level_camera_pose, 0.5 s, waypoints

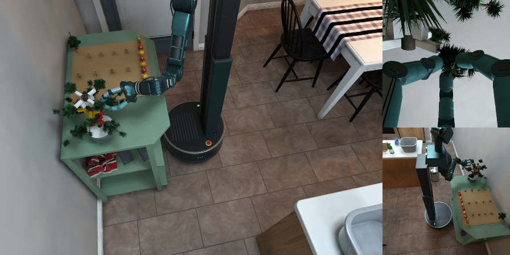R -367 903 699, -88 9 -46, 40 -37 -84, 17, tips 0 -14 152, 19 11 152, -13 7 152. Base. Camera 2048, 2 85 53, 100 -2 0
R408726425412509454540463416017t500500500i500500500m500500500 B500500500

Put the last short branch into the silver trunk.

R408726425411508454540464416004i498499500m501500500
